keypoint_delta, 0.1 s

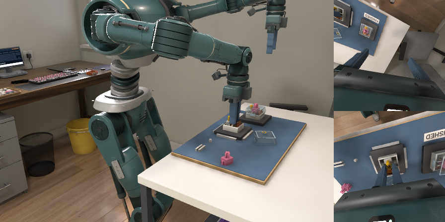R 218 361 915, -1 100 0, 58 0 81, 16. L 394 162 1140, 0 100 0, 41 0 91, 110. Base. Camera 423, 0 34 94, 100 1 0

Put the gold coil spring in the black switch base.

R500500500492500489508500511 B500500500
